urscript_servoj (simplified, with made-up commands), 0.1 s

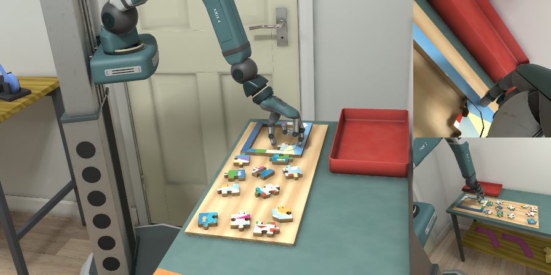R joints 34 51 111 -21 -16, 516 -306 37, -5 -16 -99, 93 -37 1, 38, tips 15 11 124, 15 84 125, 6 44 70. Torso joints 701. Camera 304 -1659 699, -1 91 -42, 99 -4 -10
servoj([0.6012, 0.8901, 1.9426, -0.3705, -0.2755])
rq_move(153)
set_thumb([0.015, 0.011, 0.124])
set_index([0.015, 0.084, 0.125])
set_middle([0.006, 0.044, 0.070])
set_torso([0.701])

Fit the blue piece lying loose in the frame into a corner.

servoj([0.6050, 0.8510, 1.9679, -0.3430, -0.2744])
rq_move(138)
set_thumb([0.015, 0.006, 0.124])
set_index([0.015, 0.088, 0.125])
set_middle([0.006, 0.044, 0.073])
